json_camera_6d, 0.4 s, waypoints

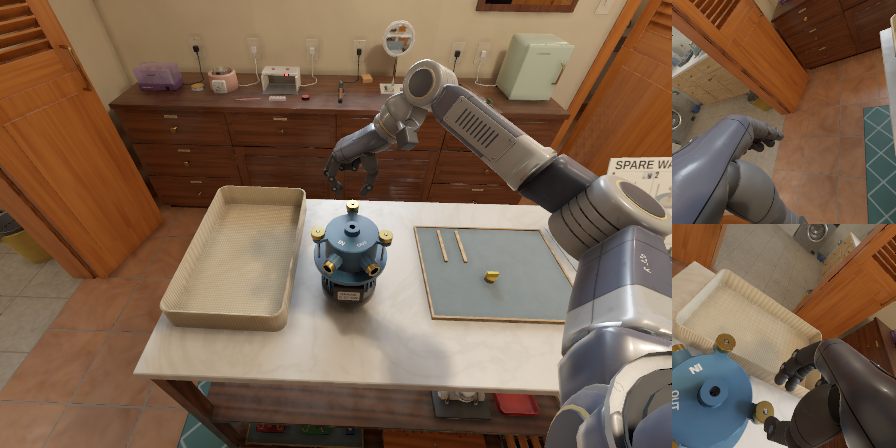R 32 -72 631, -1 72 70, -98 -14 13, 36, tips 15 21 124, 23 72 125, 6 73 125, -10 41 66, -21 40 59. L -495 107 359, -1 71 71, 53 60 -60, 96, tips 15 12 123, 21 -106 124, 4 -106 125, -13 -107 122, -28 -104 102. Base. Head -12 45. Camera 640, 1 -71 -70
{"right": {"position": [0.032, -0.072, 0.631], "rotation": [-0.184, 0.685, -0.704, -0.983, -0.136, 0.125], "gripper": 0.036, "thumb": [0.015, 0.021, 0.124], "index": [0.023, 0.072, 0.125], "middle": [0.006, 0.073, 0.125], "ring": [-0.010, 0.041, 0.066], "little": [-0.021, 0.040, 0.059]}, "left": {"position": [-0.495, 0.107, 0.359], "rotation": [0.846, -0.369, 0.385, 0.533, 0.601, -0.596], "gripper": 0.096, "thumb": [0.015, 0.012, 0.123], "index": [0.021, -0.106, 0.124], "middle": [0.004, -0.106, 0.125], "ring": [-0.013, -0.107, 0.122], "little": [-0.028, -0.104, 0.102]}, "base": [0.000, 0.000, 0.000], "head": [-0.207, 0.787]}

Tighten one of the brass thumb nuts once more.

{"right": {"position": [0.035, -0.067, 0.641], "rotation": [-0.098, 0.695, -0.712, -0.995, -0.075, 0.064], "gripper": 0.036, "thumb": [0.015, 0.022, 0.124], "index": [0.023, 0.072, 0.125], "middle": [0.007, 0.073, 0.125], "ring": [-0.010, 0.041, 0.064], "little": [-0.022, 0.040, 0.058]}, "left": {"position": [-0.495, 0.108, 0.358], "rotation": [0.846, -0.367, 0.386, 0.533, 0.596, -0.601], "gripper": 0.096, "thumb": [0.015, 0.012, 0.123], "index": [0.021, -0.106, 0.124], "middle": [0.004, -0.106, 0.125], "ring": [-0.013, -0.107, 0.122], "little": [-0.028, -0.104, 0.102]}, "base": [0.000, 0.000, 0.000], "head": [-0.208, 0.787]}
